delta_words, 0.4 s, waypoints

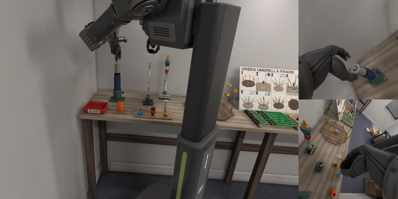R 24 184 1158, -20 98 8, 90 22 -38, 27, tips 13 20 104, 20 59 105, 5 60 106, -9 36 47, -18 35 42. L -186 264 1251, 0 100 0, -5 0 -100, 52, tips 13 -7 105, 20 -72 106, 5 -71 105, -8 -34 55, -18 -33 50. Base. Camera 545, 2 39 92, 100 -6 0

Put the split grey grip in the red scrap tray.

R right 0 tipaway 0 close 15t501511498i499494499m500493498r500500500l500500500 L down 42 near 1 close 15t500493500i500507500m500508500r500500501l500500501 B500500500
